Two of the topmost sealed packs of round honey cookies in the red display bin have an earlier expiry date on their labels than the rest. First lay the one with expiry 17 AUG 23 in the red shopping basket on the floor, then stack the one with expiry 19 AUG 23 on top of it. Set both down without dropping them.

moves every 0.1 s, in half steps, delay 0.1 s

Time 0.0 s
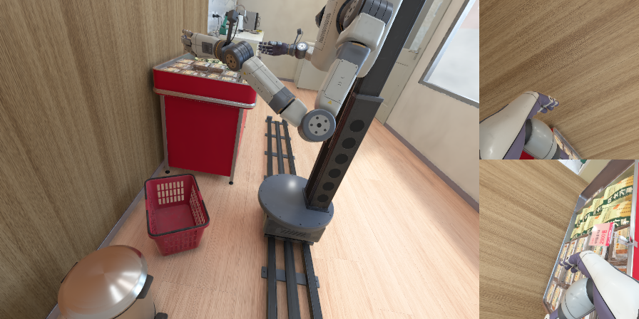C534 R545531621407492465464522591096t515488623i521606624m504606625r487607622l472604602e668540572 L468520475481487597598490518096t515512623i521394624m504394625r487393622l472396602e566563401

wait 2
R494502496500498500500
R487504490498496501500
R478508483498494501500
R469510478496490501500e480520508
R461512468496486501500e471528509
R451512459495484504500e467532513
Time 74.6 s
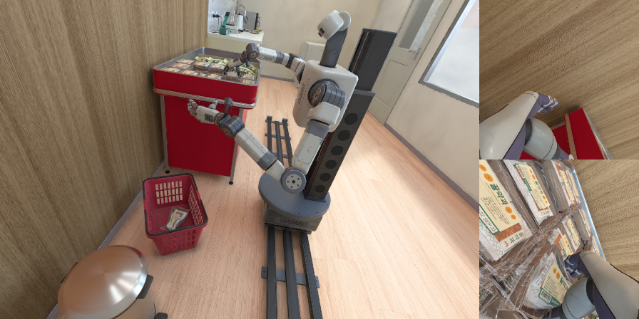C534 R500590644499591542400499498063t515506625i520584625m504585625r488593622l473581609e602555652 L470588493479487597598490520096t515512623i521394624m504394625r487393622l472396602e571631419

Rt501526497m500490499l500499500
R504498499499500498500t501527497i500481498m500489499l500498500
R504488494l500497500
R504478488499500496500t501527496m500489498
R503468486i500482498m500489498
R500456485t501528496i500481498m500489498l500498500
R500444483t501529496i500480497m500488498r500497500l500497500
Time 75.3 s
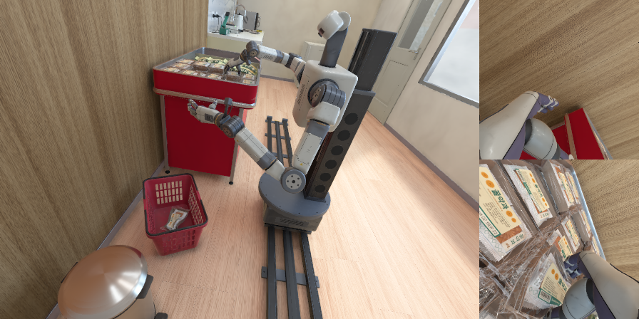C534 R501587642500591542400501498059t515508625i520581625m504583625r488591622l473578609e601554652 L470588493479487597598490520096t515512623i521394624m504394625r487393622l472396602e570631419

R500424485m500488498r500497500l500497500
R500398489t502529495i500481497m500488498e479470496
R499386492r500497500l500498500
R500398496t501528495r500497500l500498500
R500430500t500524497i500483498l500497500
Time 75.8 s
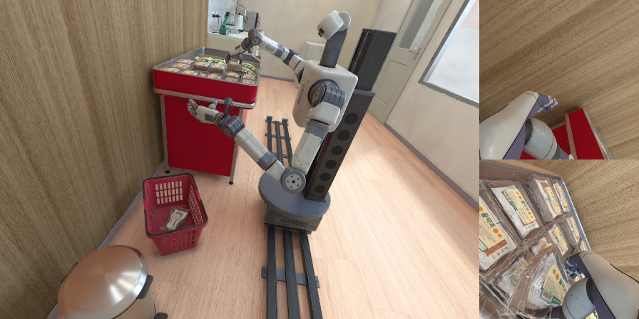C534 R501568640500591542400501498054t516510625i520578625m504580625r488589622l473575609e597549651 L470588493479487597598490520096t515512623i521394624m504394625r487393622l472396602e570631419

R501464502t500518498i500486499m500491499
Rt499514499i500488499m500492499l500498500
Rt499512499i500489499m500493499r500499500
R500498500t499516499i500488498
Rt500525498i500484497m500491498r500498500
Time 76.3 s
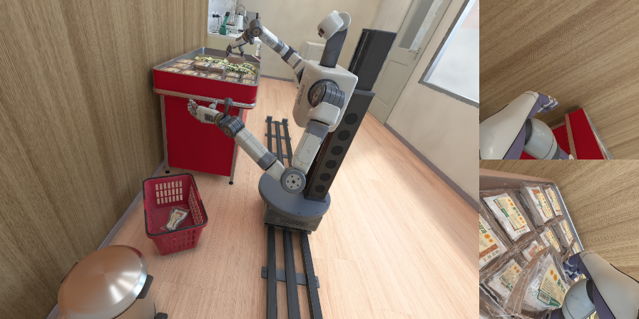C534 R501560640500591542400501498061t516503624i520580626m504579626r488588622l472571609e594547651 L470588493479487597598490520096t515512623i521394624m504394625r487393622l472396602e570631419

Rt500532497i500481497m500489498r500497500
R499498498
Rt500528497i500483497
R501498497t500523498i500486498m500493498
Rt499518499i500488498m500494498
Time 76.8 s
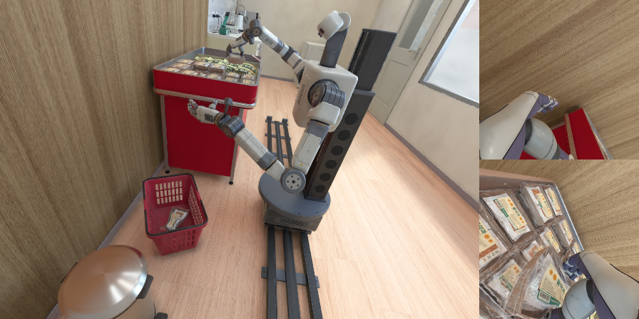C534 R501559639500591542400501498056t516506624i520577625m504577626r488586622l472571609e594546651 L470588493479487597598490520096t515512623i521394624m504394625r487393622l472396602e570631419

Rt499515500i500490499m500495499r500499500
Rt499514500i500490499
Rt500520499i500487498m500493498 B500501501
Rt500529497i500483497m501491497r500498500 B500504506
Rt501537495i500479496m501489497r500497500 B500510515
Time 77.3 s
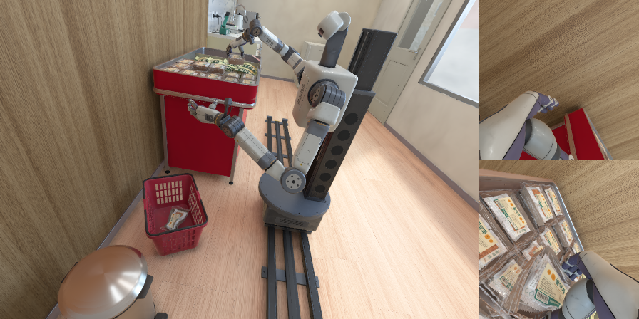C534 R501559639500591542400501498062t516502624i520579626m504579626r488587622l472571609e594546651 L470588493479487597598490520096t515512623i521394624m504394625r487393622l472396602e570631419

B500518527
Rt500527497i500483497m500491498 B501526539
Rt499519498i500486498m500492498l500499500 B502532549
Rt499514499i500489498m500493498r500499500 B504538558
Rt499511500i500490499m500494499l500499500 B506543565
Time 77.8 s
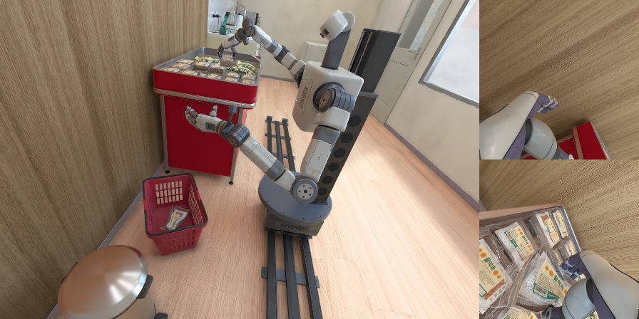C534 R486560615496591541401501487054t517508624i521577625m504577626r488586622l472571609e577546637 L472588466468487594595490531096t515512623i521394624m504394625r487393622l472396602e580631404

Rt499511500i500491499m500495499 B508549573
Rr500499500 B512551576
Rt499520500i500489499m500492498 B516553579
Rt500527498i500485498m500491497r500498500 B518553581
Rt500531497i500483497m500490497 B521550580
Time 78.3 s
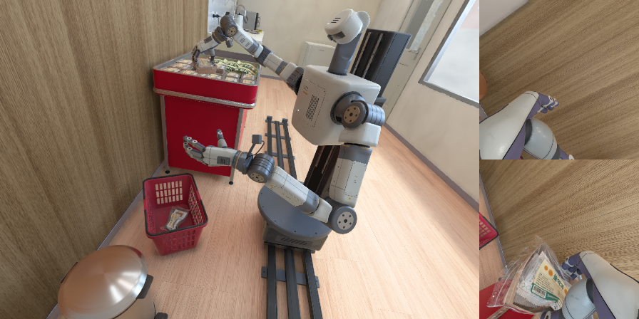C534 R457560551485591539408501461062t516501624i521578626m504578627r488586622l472570609e539546596 L482588403445487582583490555096t515512623i521394624m504394625r487393622l472396602e603631372

R503496501 B524548578
Rt500524499i500486498 B525543573
Rt499517499i500490499m499493498 B525538568
Rt499513500i500491499 B523532561
Rt499512500i500492499m500494498r500499500 B521526551
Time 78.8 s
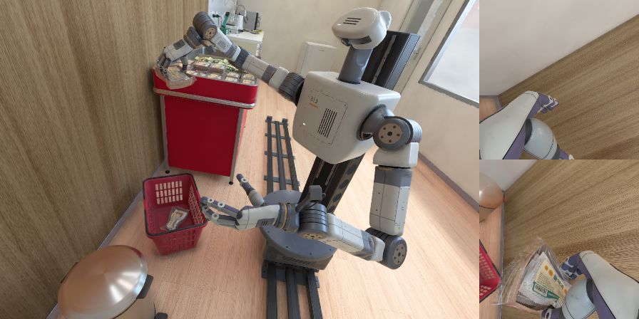C534 R438559477475591533422501437057t516505624i520576625m504578627r488586622l472570609e505546543 L504588342424487564565490575096t515512623i521394624m504394625r487393622l472396602e628631346

R501498504498500501500t499512500i500493499 B518521542
Rt500517500i500491499m500492498 B514515532
Rt500525499i500487498m500490497 B509509521
Rt501534497i500482497m500488497r500497499 B504504509
Rt501534497
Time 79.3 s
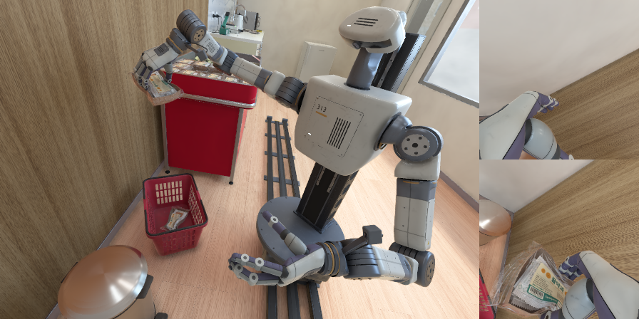C534 R434559439470591529432501427061t516502624i521577626m504579627r488585622l472570609e491546514 L518588315416487552554490584096t515512623i521394624m504394625r487393622l472396602e641631336

Rt500528497i500485497m500489497
Rt499519498i500489498m500492498r500498500
Rt499514499i500492499m500493498
Rt498511499i500493499m500494498
Rt498511500i500493499m500495499
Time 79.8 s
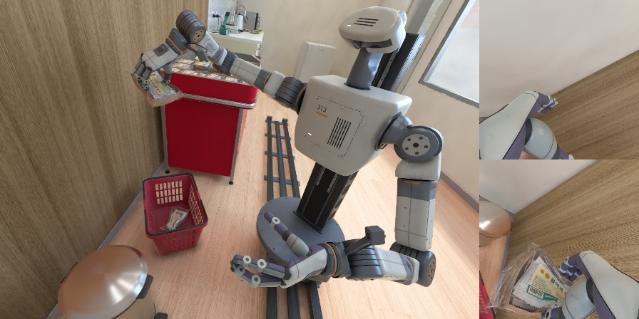C534 R434559439470591529432501427056t517506624i521576626m504578626r488583621l472570609e491547514 L518588315416487552553490584096t515512623i521394624m504394625r487393622l472396602e641631336

Rt499512500i500493499
Rt499517500i500491499m500493498
Rt499524499i500488498m501491498
Rt500531497i500484497m501489497r499497500
hold
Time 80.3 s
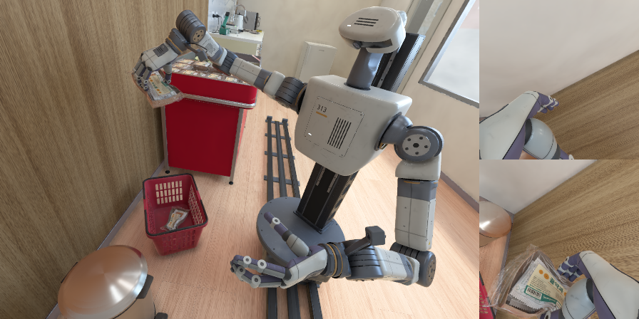C534 R434559438470591529432501427061t517502624i521577626m504579627r488583621l472570609e490547514 L518588315416487552553490584096t515512623i521394624m504394625r487393622l472396602e641631336

R500502500t499525498i499487498m500491497 L500504500
R500512500t499517499i499490498m500492498e500512500 L500514500e500514500
R500524500t498513500i500492499m500494498r500499500e500526500 L500526500e500528500
R502536499t498511500i500493499e499540498 L500538500e500542500
R502544499t498511500i500494499e500546500 L500546500e500544500
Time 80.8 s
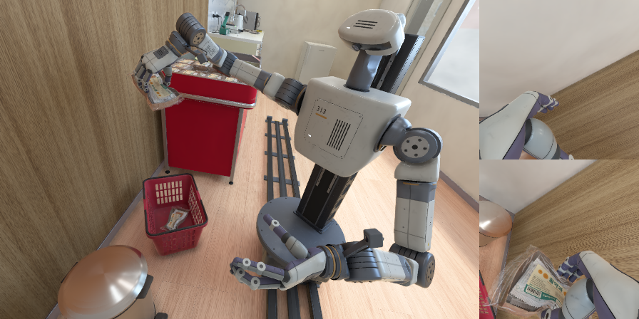C534 R434562439470591529432501427058t517504624i521576626m504578626r487582621l472570609e491549514 L518591315416487552553490584096t515512623i521394624m504394625r487393622l472396602e641634336

R502556499t499516500i500492499e501550502 L500556500e505546502
R500552500t499523499i500488498m500491498r500498500e501548502 L500554500e504546500
R500550500t500531497i499484497m501489497r500497500e500548500 L500552500e503546501
R500542500t500533497i499484497e500544500 L502546499e500546500
R502544499t500528497e500544500 L502546499e500546500
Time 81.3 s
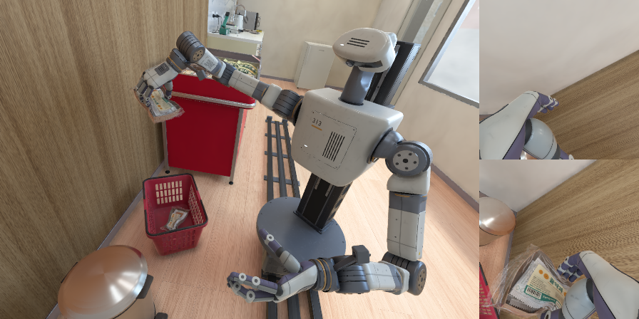C534 R434574438470591529432501427058t517504624i521575625m504578626r488582622l472570609e491561514 L518603315416487552553490584096t515512623i521394624m504394625r487393622l472396602e641645336

R502544499t499522498i500488498m500492498e500546500 L500544500e500546500
R502542499t499518498i500489498e499544498 L500544500e500546500
R500542500t499516499i500490499m500493499e499544498 L500544500e500546500
R500544500t499515500i500491499e499546498 L500546500e500546500
R499542498t499514500i500492499m500494499r500499500e499546498 L500544500e500546500
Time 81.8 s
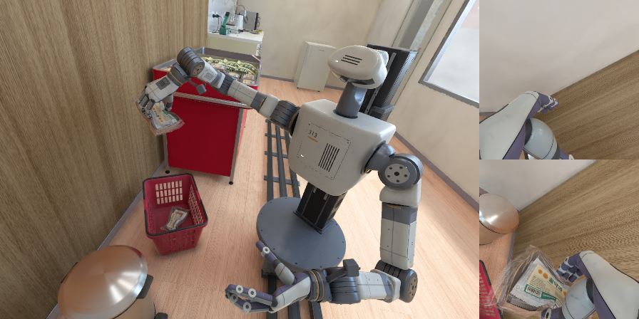C534 R434586439470591529432501427056t517506624i521575626m504578626r488582622l472570609e491572514 L518614315416487552553490584096t515512623i521394624m504394625r487393622l472396602e641656336

R500542500t498513500i500492499e499544498 L500544500e500546500
R502544499e500544500 L500546500e500546500
R502544499t499518500i500490499m500493498e500544500 L500546500e500546500
R500544500t499523499i500488498m500492498r500498500e500546500 L500546500e500546500
R500542500t499526498i499487497m500491497e500546500 L502544499e500546500
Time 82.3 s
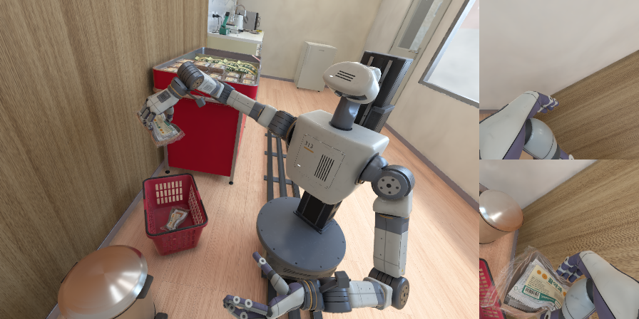C534 R434597438470591529432501427061t517502624i521577626m504578627r488582622l472570609e491583514 L518625315416487552553490584096t515512623i521394624m504394625r487393622l472396602e641667336

R500544500t499525499e500546500 L502544499e500546500
R500542500t499521499i500489498m500492498e499544498 L500542500e500546500
R500534500t499517500i500491499m500494499e499542496 L500536500e496546500
R502522499t499515500i500492499e499532496 L501526502e495538498
R502510499t499514500i500492499r500499500
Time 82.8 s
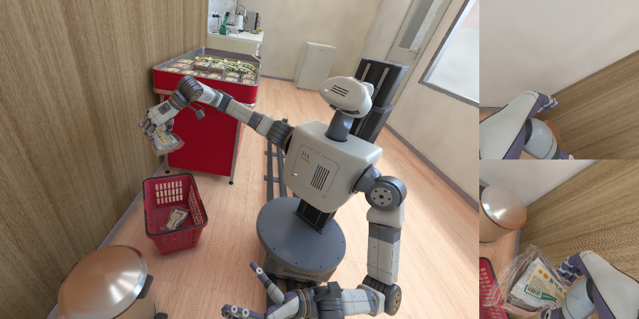C534 R434607438470591529432501427058t517504624i521576626m504577626r488582622l472570609e491594514 L518636315416487552553490584096t515512623i521394624m504394625r487393622l472396602e641678336

Rt499518499i500490498 L500502500
Rt499524499i500487498m501492498r500498500
Rt499528498i500486498m501491498
Rt499526498
Rt499522498i500488498m500492498
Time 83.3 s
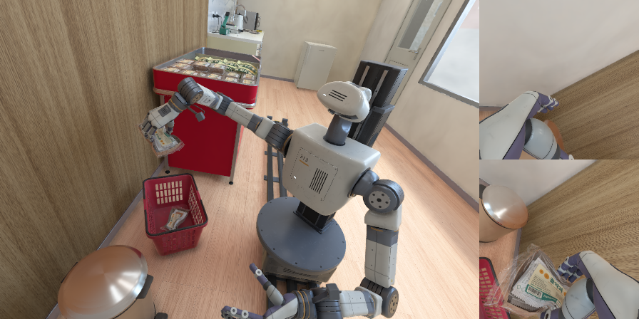C534 R434609438470591529432501427057t517504625i521576626m504578626r488582622l472570609e491596514 L518637315416487552553490584096t515512623i521394624m504394625r487393622l472396602e641680336

R500498500t499519499i499490498m500493498
Rt498514499i499491498m500494498
Rt498512500i500493499r500499500
R501508504500504500500t498511500m500495499
R501530513500510500500t499514500
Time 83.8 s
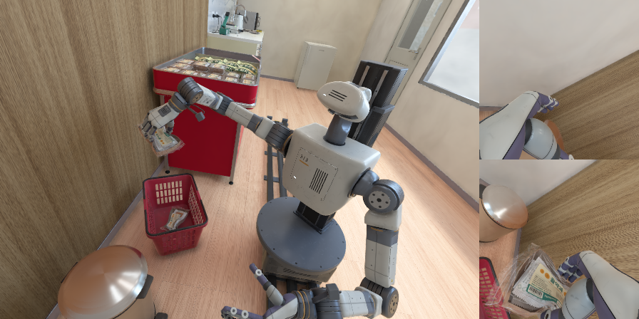C534 R434609438470591529432501427059t517503624i521577626m504578626r488582622l472570609e490596514 L518637315416487552553490584096t515512623i521394624m504394625r487393622l472396602e641680336

R499560524501520497500t499520499i500489498m500493498
R497586536502530495500t499528498i499486497m501491497r500497499
R498600542502536495500t500529498i499485497m501490498
R499606546503536497500t499525498i500487498m501492498
R499606546501536497500t499519499i500489499
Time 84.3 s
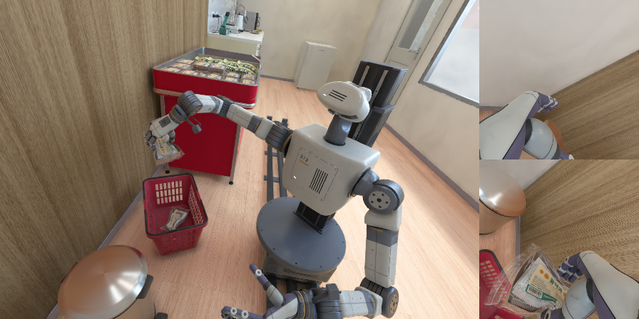C534 R434624445478591534420503440056t517505624i521576625m504577626r488581621l472570609e493600517 L518637315416487552553490584096t515512623i521394624m504394625r487393622l472396602e641680336

R498608544501538497500t498515500i500491499m500494499r500499500
R498608544502538495500t498512500i500492499m500495499
R496606545502538495500t498511500i500493499m500495499
R497606546502536495500t499515500i500491499
R497606546501536497500t499522499i500488498m500492498
